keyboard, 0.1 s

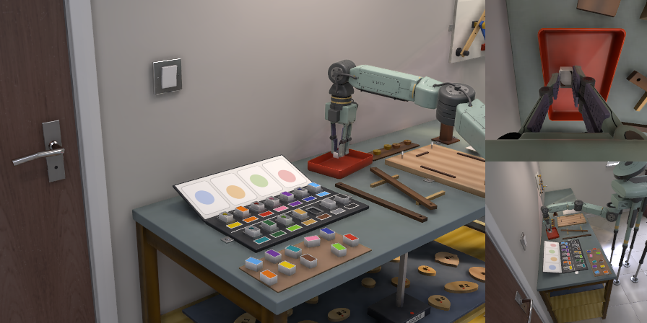R 300 645 1884, 0 100 0, 74 0 -67, 21. Base. Camera 685, 0 34 94, 100 1 0

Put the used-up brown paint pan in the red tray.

> f5 x9
